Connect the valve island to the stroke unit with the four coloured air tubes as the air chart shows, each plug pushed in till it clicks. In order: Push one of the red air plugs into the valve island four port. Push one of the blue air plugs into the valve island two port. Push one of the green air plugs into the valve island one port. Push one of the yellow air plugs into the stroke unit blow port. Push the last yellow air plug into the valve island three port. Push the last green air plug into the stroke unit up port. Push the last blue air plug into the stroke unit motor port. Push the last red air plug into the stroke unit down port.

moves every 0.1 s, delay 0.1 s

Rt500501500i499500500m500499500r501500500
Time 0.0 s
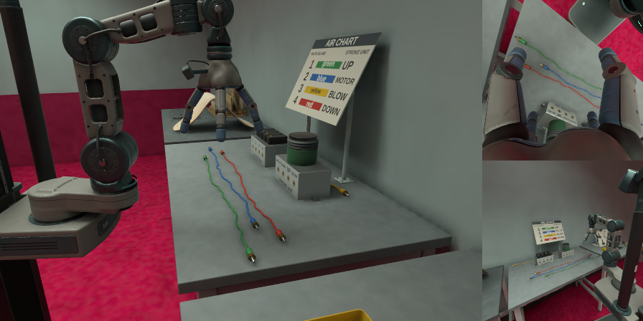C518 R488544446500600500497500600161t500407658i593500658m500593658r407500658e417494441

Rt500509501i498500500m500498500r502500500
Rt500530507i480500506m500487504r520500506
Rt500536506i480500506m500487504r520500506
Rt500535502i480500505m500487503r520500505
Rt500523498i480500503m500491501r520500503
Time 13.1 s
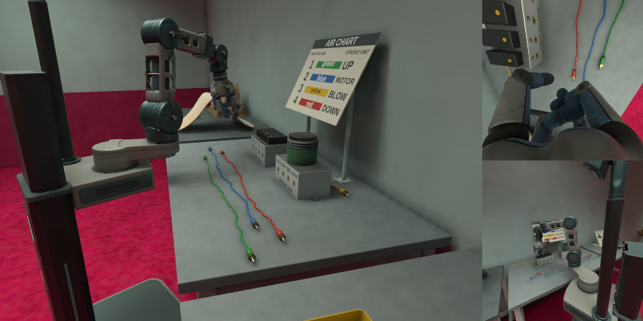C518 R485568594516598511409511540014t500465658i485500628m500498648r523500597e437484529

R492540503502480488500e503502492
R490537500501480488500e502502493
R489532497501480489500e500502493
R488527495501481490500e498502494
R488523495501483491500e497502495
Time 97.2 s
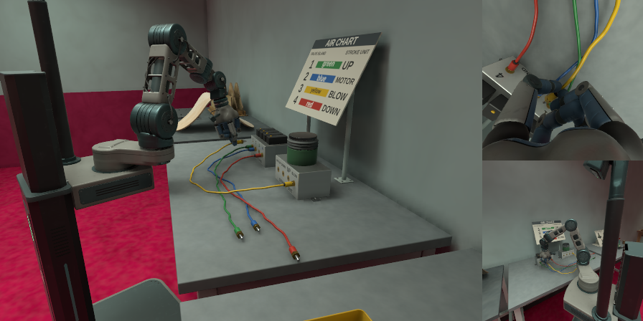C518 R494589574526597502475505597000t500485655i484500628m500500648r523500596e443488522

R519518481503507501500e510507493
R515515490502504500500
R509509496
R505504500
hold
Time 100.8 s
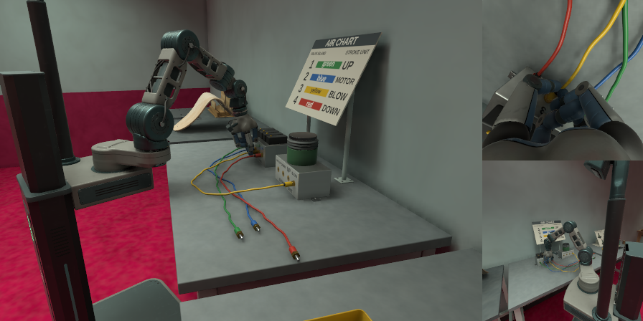C518 R509596569521598504479501598000t500484655i484500628m500499649r523500596e453494524

R506500501
R503500500
R501500499
R499500499m500496496
R498500499m500493493
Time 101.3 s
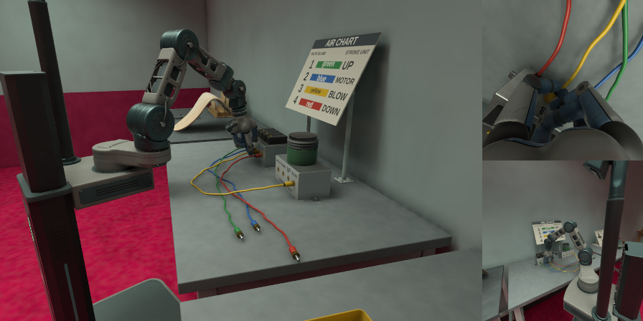C518 R509596569522597505479500598000t500484655i484500628m500500649r523500596e452493523

R498500499m500491492
Rt500524483m500486489
Rt500524483m500487492
Rt500525483m500488493
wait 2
Rt500493498m500491497
Rt500489497m500491498
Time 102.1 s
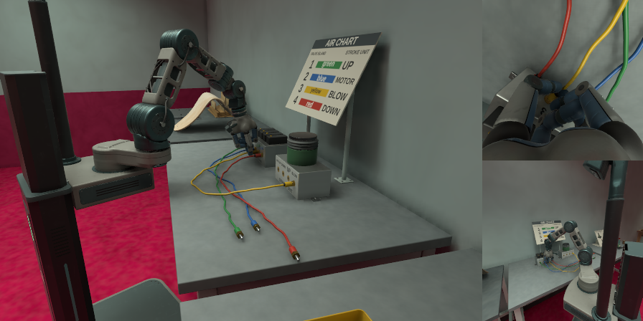C518 R509596569522597505479500598000t500485655i484500628m500501649r523500596e451493523

Rt500489497
Rt500486499m500490495
Rt500492502m500489492
Rt500497503m500490491
Rm500492493
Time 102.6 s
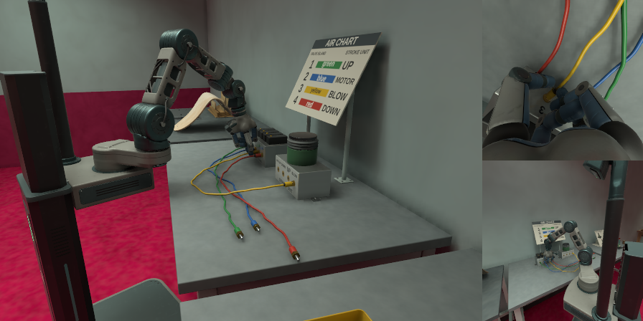C518 R508596570522597505479500598011t500467654i484500628m500497649r523500596e451493523

Rm500495494
Rt500501500m500496495
Rm500497495
Rt500499501m500497496
Rt500498502m500498499
Rt500497502
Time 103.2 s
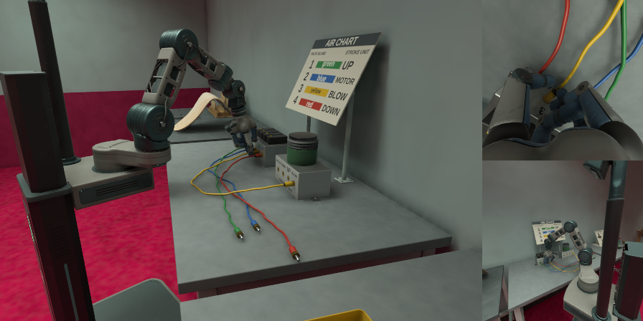C518 R508596569522597505479500598012t500468656i484500628m500498647r523500596e451493523

R499497499m500498499
R498494499
R496490498500502501500
R495486498500505501500
R495486496501509502500m500498499
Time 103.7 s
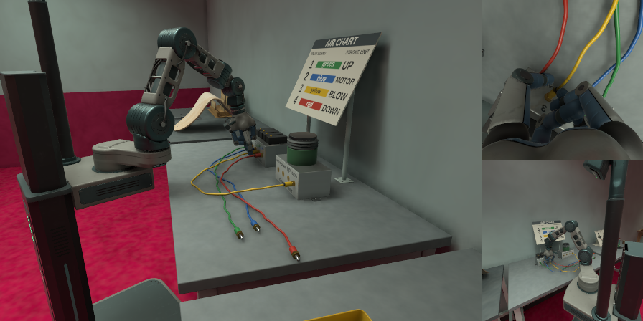C518 R507592568522598504483500598014t500466657i484500628m500498648r523500596e449491521

R494488494501513503500
R495489492501516504500
R495490491501518504500
R495492488501519504500
R494493485502518504500
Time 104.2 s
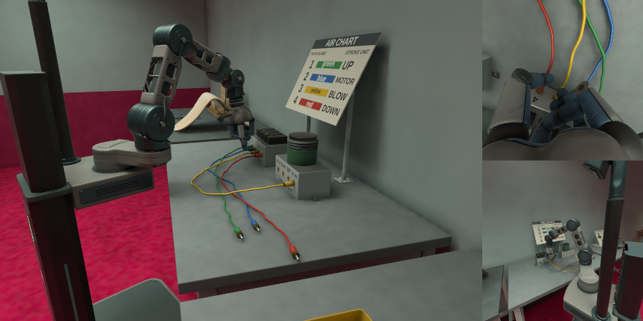C518 R504586563516599501513497599013t500466657i484500628m500498648r523500596e447489518

R494492483502518504500
R495493480502519504500
R496494478503519503500
R495494476503518503500
R495494474503518503500
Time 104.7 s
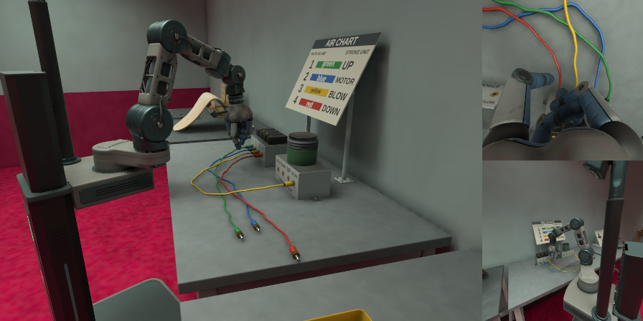C518 R500582553510599501546494589013t500466657i484500628m500498648r523500596e443487510

R496495473503518503500
R496496471503518503500
R495497469504518503500
R496497468504518502500
R496497467504518502500
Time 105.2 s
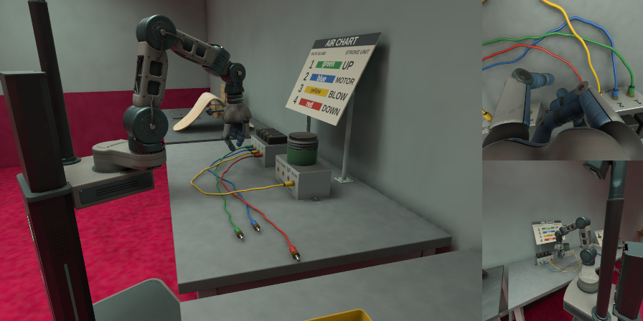C518 R498580537507600505573491568013t500466657i484500628m500498648r523500596e437485499

R496498466504518502500
R497498464504518502500e487499478
R497499464504518501500
R496499463504518501500
R497500463504518501500
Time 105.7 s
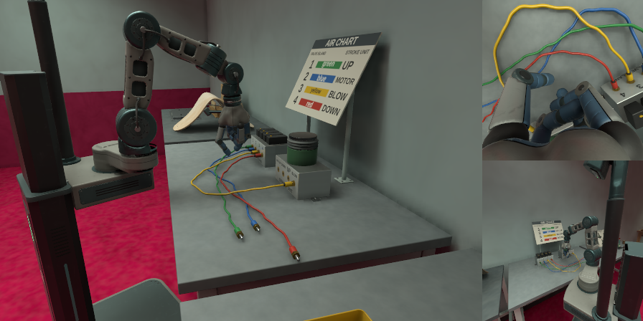C518 R496579518507599510592489538013t500466657i484500628m500498648r523500596e430485488

R497500462504518500500
R497500461504519500500
R496501462504519500500
R497502462504518499500
R497502462504518499500
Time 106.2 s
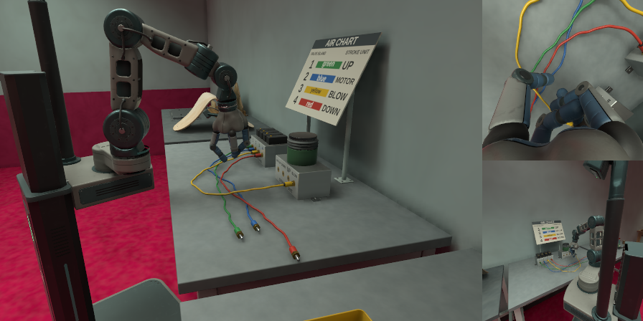C518 R494580497512598515599487504013t500466657i484500628m500498648r523500596e422484481

R497501461503518499500
R497502462503518498500
R497503463503518498500
R497503463503518498500
R498503464503519497500
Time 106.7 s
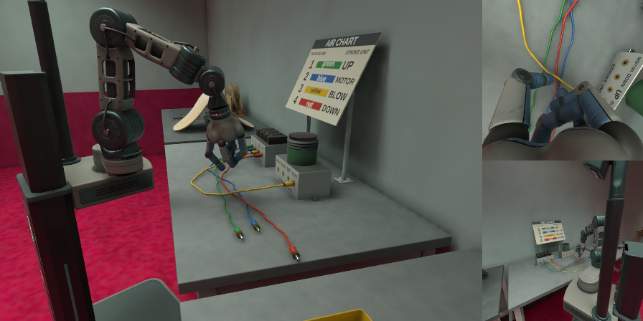C518 R493581477520597516594485470013t500466657i484500628m500498648r523500596e417484476

R498504464503519497500
R497504465503518497500e495501488
R498504467503518497500
R498504468502518497500
R498505469502518497500
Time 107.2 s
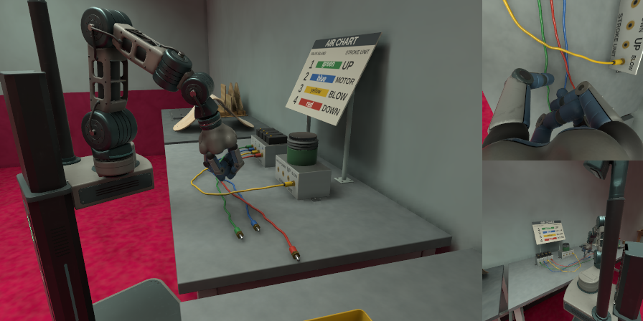C518 R492583458530594512577483439013t500466657i484500628m500498648r523500596e415484471

R499505471501519496500
R498505472501519496500
R498506474501518496500
R499506474501518496500
R499507474501518496500
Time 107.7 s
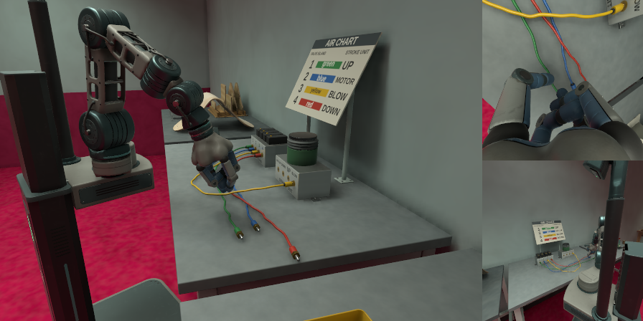C518 R492586443540592503550481416013t500466657i484500628m500498648r523500596e414485468

R498509474500518496500
R498511475500515496500
R499512478500511497500
R499511484500507499500
R500508491
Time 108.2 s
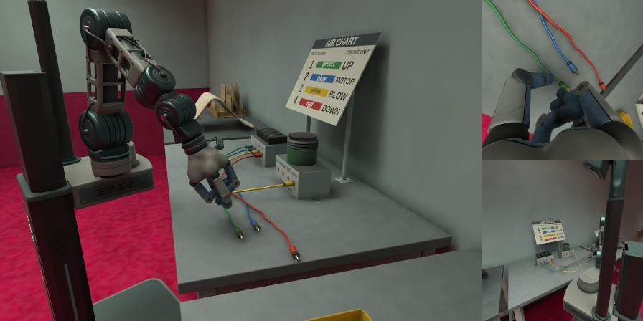C518 R491592430544590494528480406013t500466657i484500628m500498648r523500596e418486464

R500504497
R500501499
hold
hold
Rt500508500i507500509m500513506r497500511
Ri513500513m500510504r495500515
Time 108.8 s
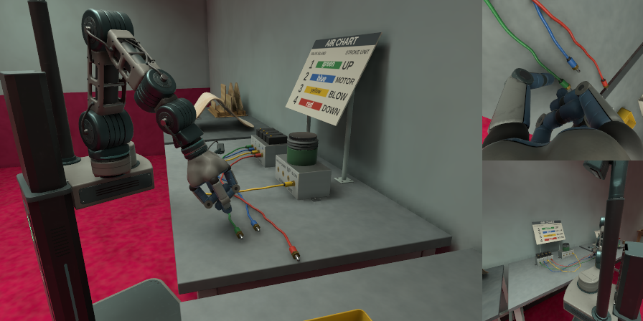C518 R491593429544590493527480406014t500468657i486500630m500500649r522500597e418486463

Ri513500513m500510503r494500515
Ri514500512m500511503r494500515
Ri515500511m500511502r493500514
Ri516500510m500511502r492500514
Ri516500508m500512502r491500514
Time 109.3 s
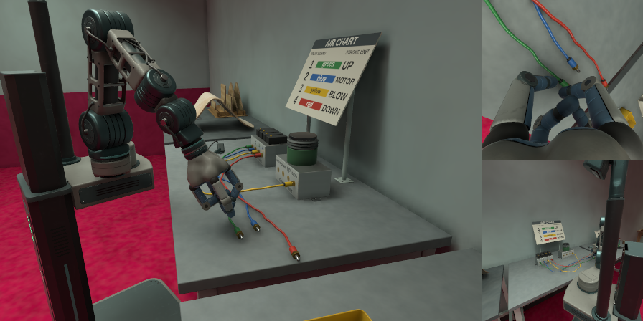C518 R491593429544590493527480406027t500474657i508500649m500520655r514500615e418486463

Ri515500506m500511502r490500513
Ri514500505r489500513
Ri514500503r488500512
Ri513500502r488500511
Rr487500511
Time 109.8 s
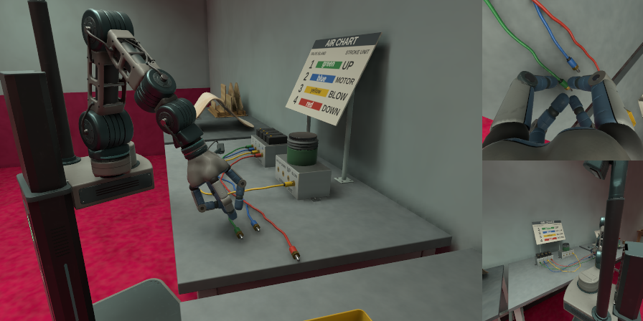C518 R491593429544590493527480406038t500474657i530500656m500530657r498500634e418486463

Ri505500501m500492501r486500510
Rm500487497r485500509
Rm500482492r484500508
Rm500483492r484500508
Rm500483491r483500507
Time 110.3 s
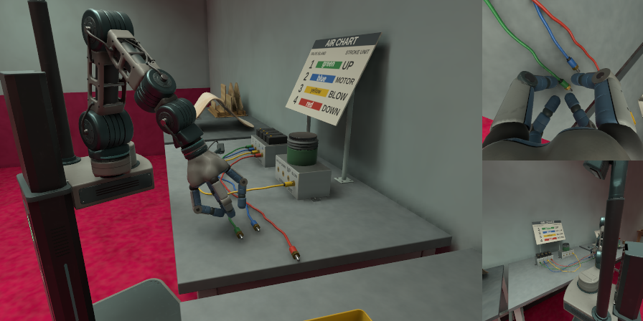C518 R491593429544590493527480406021t500474657i535500657m500513652r476500648e418486463

Rm500484490r483500506
Rm500485489r482500504
Rm500486488r485500504
Rm500487487r489500503
Rm500488486r493500502
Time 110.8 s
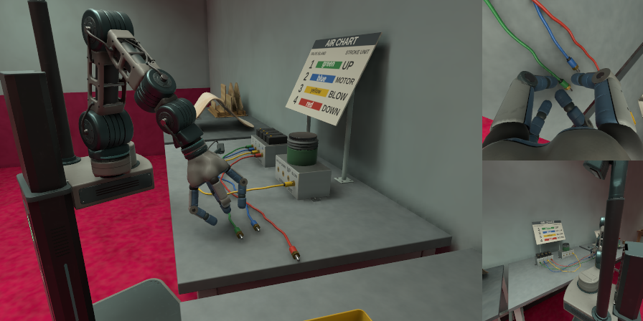C518 R491593429544590493527480406000t500474657i535500657m500491636r452500656e418486463

Rm500489486
Rm500490486r498500501
Rm500492486
Rt500511500m500495489r512500500
Rt500517497m500497491r507500503
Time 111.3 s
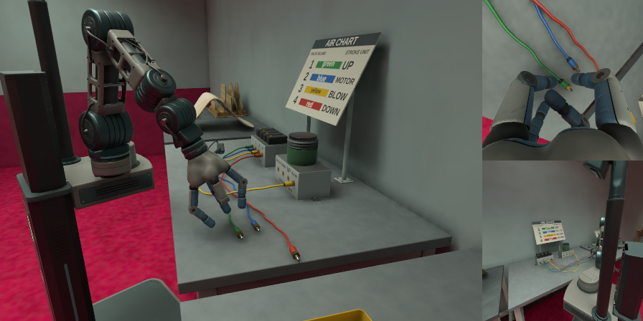C518 R491593429544590493527480406000t500476657i535500657m500476615r451500658e418486463

Rt500525488m500499492r510500501
Rt500528481m500500493r511500500
Rt500526479m500500493r513500499
Rt500522482m500499491r513500499
Rt500519484m500498493r513500498
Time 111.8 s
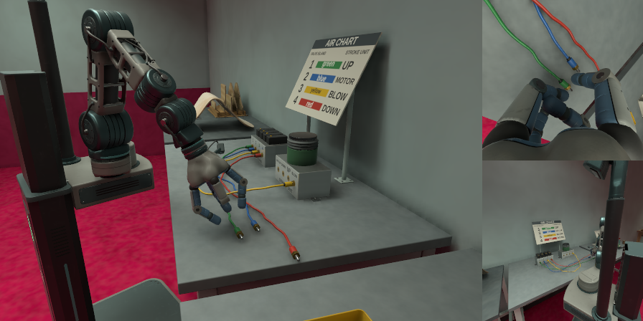C518 R491593429544590493527480406000t500509639i535500657m500478602r469500658e418486463

Rt500517485r513500497
Rt500515486r513500497
Rr513500496
Rr512500496
Rr512500495
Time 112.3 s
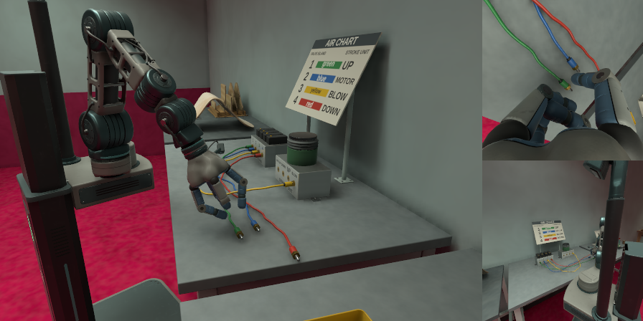C518 R491593429544590493527480406000t500520630i535500657m500481597r488500654e418486463

Rm500495501r512500495
Rt500508491r512500495
R500503500r509500496
R500507500
R501514501
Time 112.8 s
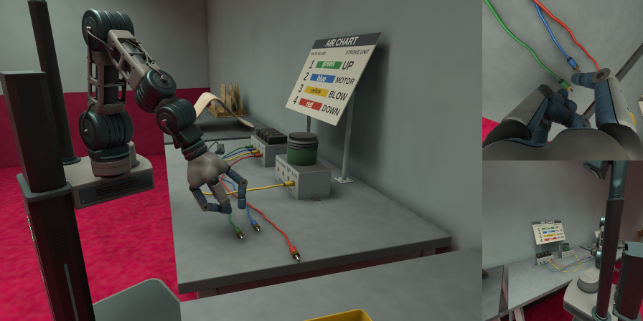C518 R491594429544590493527480406000t500520629i535500657m500481597r502500648e419487463

R501520501
R501522501
R500521501
R500517501
R500512501
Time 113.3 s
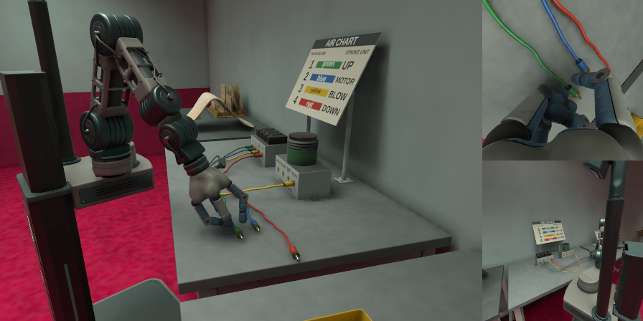C518 R492605430544590493527480406000t500520629i535500657m500481597r502500648e426490458

R500507500
R500503500m500495501
R500502500r502500499
Rr503500498
Rr504500498
Rr505500498
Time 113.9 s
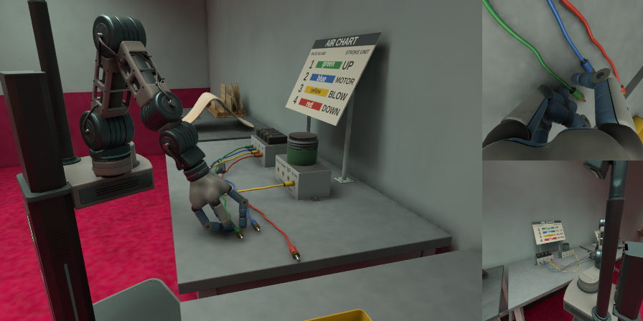C518 R492607430544590493527479406000t500521629i535500657m500481597r504500647e427491457

Ri491500501r501500501
Rr499500501
Ri482500493r499500501
Ri482500493r501500499
R500502500500500500500i483500493r503500498
Ri483500492r504500497
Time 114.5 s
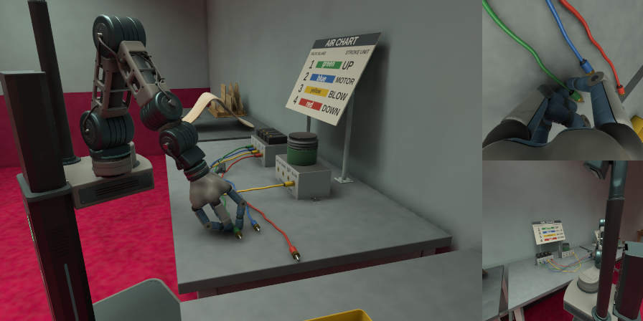C518 R492607430545589493527479406000t500521629i522500656m500481597r502500648e427490457

Rr505500496
Rr506500495
Ri484500492r508500494
Rr509500494
Rr511500493
Rr512500492
Rr512500491
Rr513500491
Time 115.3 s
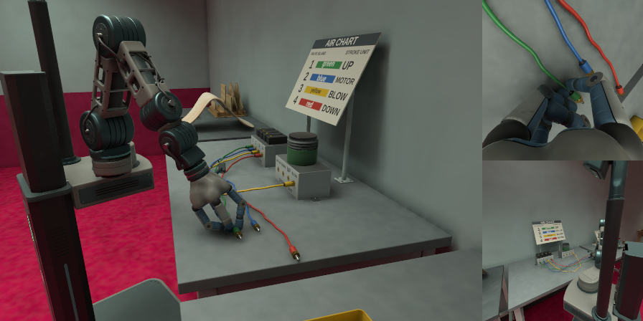C518 R492607430545589493527479406000t500521629i522500655m500481597r503500648e427490457

R499499500r513500490
R499496500500499501500r513500489
R500489500500498501500r513500488
R500483501499496501500
R501481503499492502500r514500488e487496506
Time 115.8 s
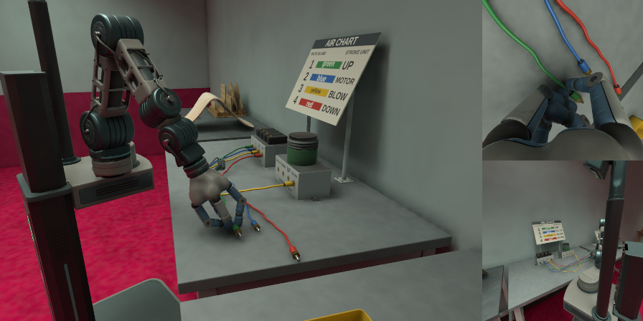C518 R492603430544590494530479407000t500521629i521500655m500481597r503500647e424489459

R502481504498488503500i484500492e488497504
R502483506498484504500
R503484510497482504500
R504486513497482504500
R506486516497482503500i483500491
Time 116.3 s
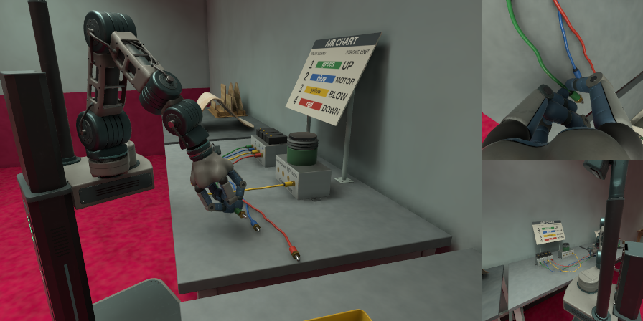C518 R493594434539592502557478421000t500521629i521500655m500481597r503500647e420487462

R507488519497482503500
R507490521496482503500
R508491523496482503500
R508492525496483503500
R509494527496483503500
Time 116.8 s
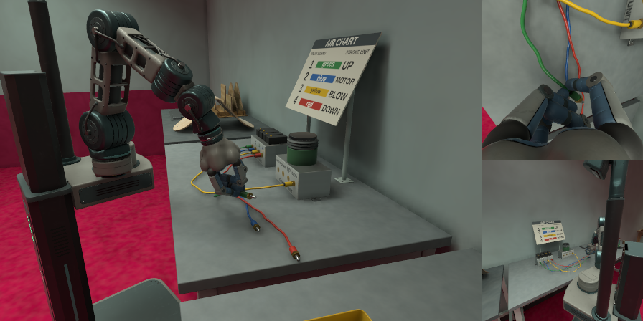C518 R497588446532595507581477446000t500521629i521500655m500481597r503500647e422486466

R510495527496482502500
R511497528495482501500
R512498528495482501500
R512499529496482501500
R513501528496482501500
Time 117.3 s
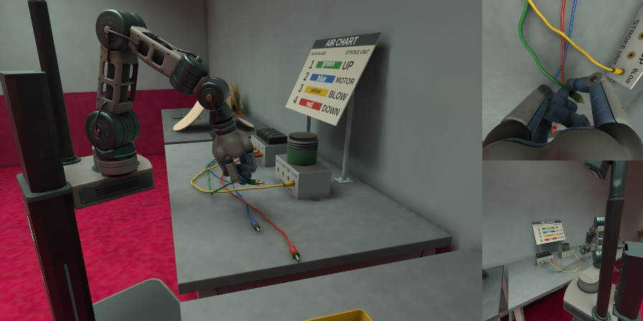C518 R503586461527596509594476477000t500521629i521500655m500481597r503500647e426486471

R513502527495482501500
R513503527495482500500
R514504526495483499500
R514506524495483499500
R516509524496484499500
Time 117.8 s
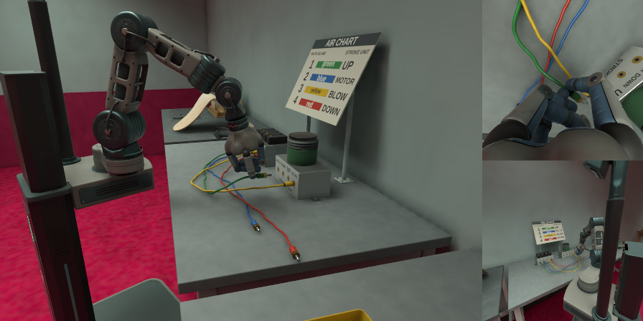C518 R510589475524597508596475512000t500521629i521500655m500481597r503500647e434487476

R519512523496485499500
R521514520497489499500e523509506
R520515517498494499500
R515512511
R510507507
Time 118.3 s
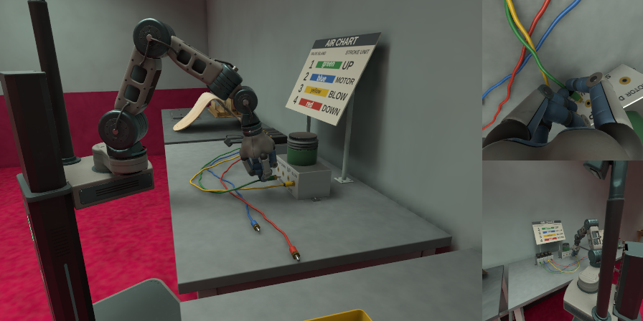C518 R520596485524597508592475529000t500521629i521500655m500481597r503500647e445491480

R504503502
hold
hold
hold
R501500501
R503500501500500501500
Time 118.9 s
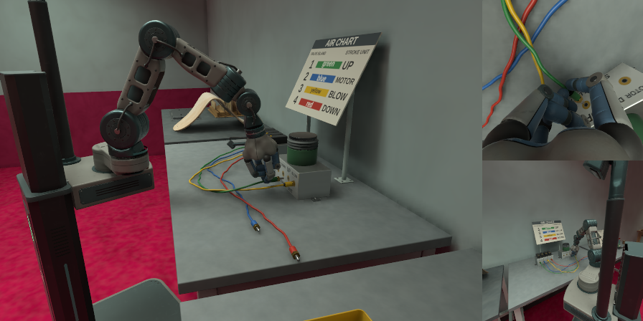C518 R521597486524597508592475529000t500521629i521500655m500481597r503500647e447492480

R506500501499500502500
R507500502499500503500
R507500502
R506500501
R506499501500500501500
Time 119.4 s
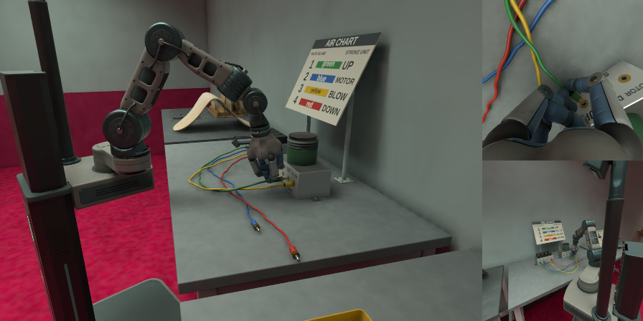C518 R524597486521598507593478529000t500521629i521500655m500481597r503500647e450493481

R505500502
R504500501
R503500500
R503499501
R503500501
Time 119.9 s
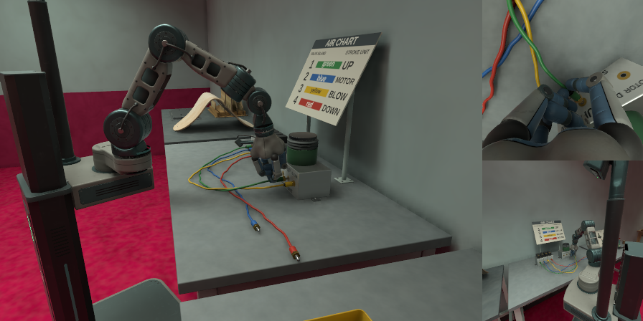C518 R526597487520598507593479529000t500521629i521500655m500481597r503500647e452494482

hold
hold
hold
R504500502
R507500502
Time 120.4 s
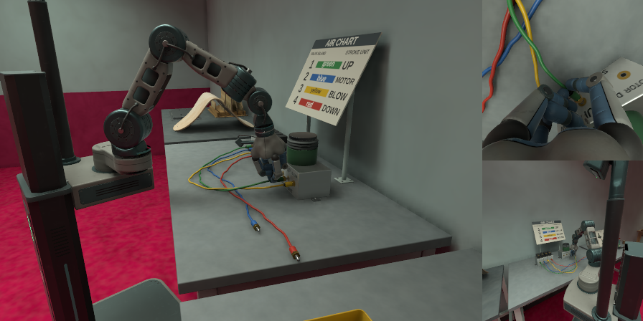C518 R526597487520598507593479529000t500521629i521500655m500481597r503500647e453494482

R509499503r501500499
R510499503r502500498
R511499503r504500497
R512499503r506500497
R513499504r508500496
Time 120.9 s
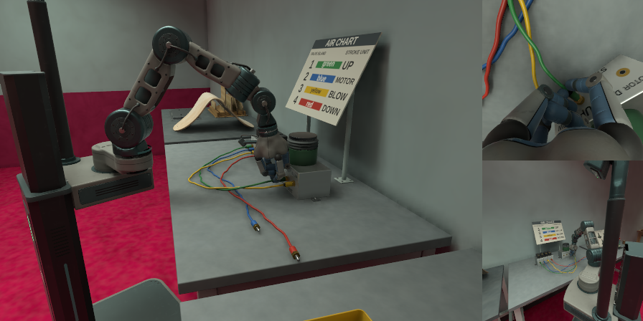C518 R528597487519598507594480529000t500521629i520500655m500481597r502500647e455495482

R513499504r510500495
hold
R511500503
hold
hold
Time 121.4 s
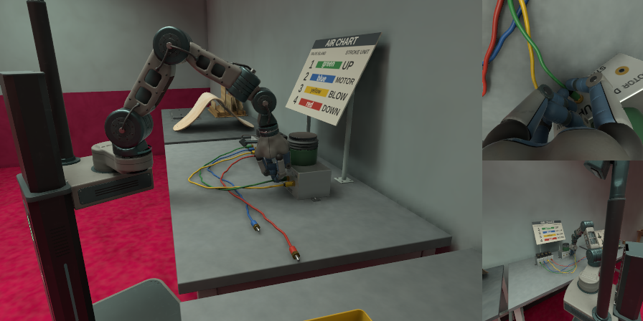C518 R529597487519598507593479529000t500521629i521500655m500481596r503500648e456495482

R508500503
R506500502
R503500501m500495500r501500499
R500500501m500493498r502500497
R499500501r503500496
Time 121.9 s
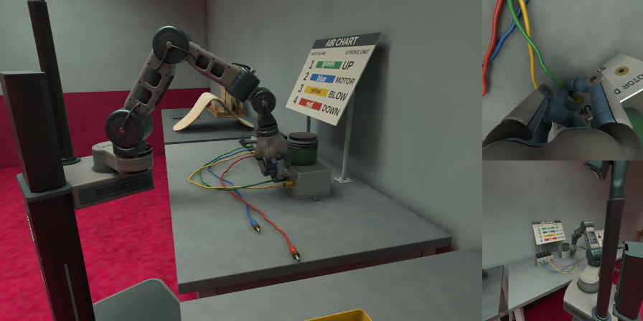C518 R529597487520598507593479529000t500521629i520500655m500481596r502500648e455495483

R498500500m500495500r506500495
Rm500495501r508500494
Ri484500491r511500494
Rm500496501r510500496
hold
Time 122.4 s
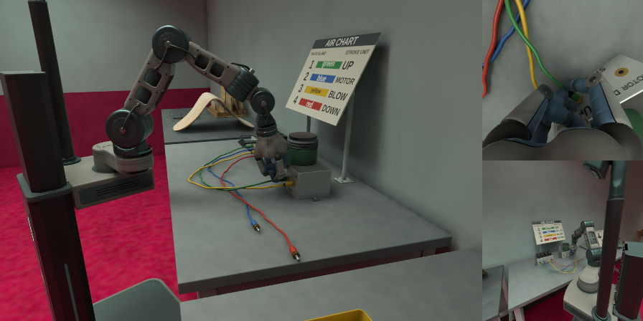C518 R528597487520598507593479529000t500521629i520500655m500481596r502500648e454494483

R499500500r510500495
Rr511500493
Ri508500501r512500492
Ri511500501r512500490
Ri512500501
R498500501500500500500i509500501r507500493
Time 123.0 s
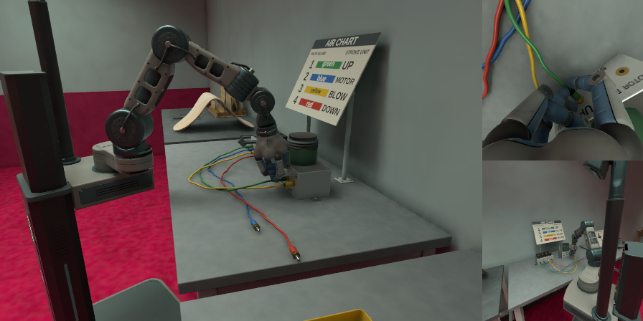C518 R528597487520598507593479529000t500521628i530500657m500481596r504500647e454494482

R499500501i505500501r502500497
Rr501500499
Rr501500499
Rr501500499
Rr501500499
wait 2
R499497500
R498494500
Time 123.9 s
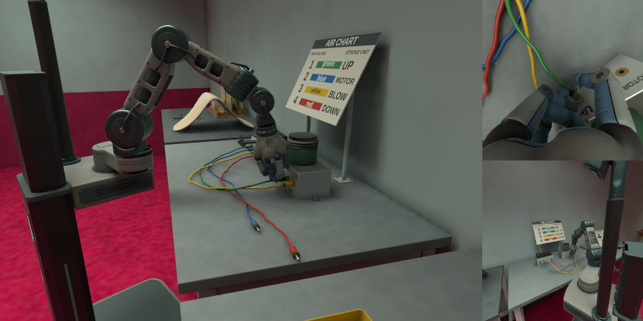C518 R528596487520598507593479529000t500521628i534500658m500481596r502500648e454494482

R496488499501502500500
R493484497501505500500
R491482494502510500500
R489483493504515501500
R488485490505517501500
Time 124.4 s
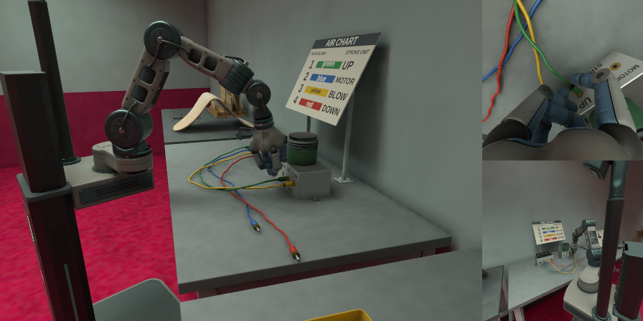C518 R525589486521598507596478518000t500521628i534500658m500481596r502500648e447490481

R488487487505518501500
R487489483505519500500
R488491481505519500500
R487493480505518499500
R487495478505518499500
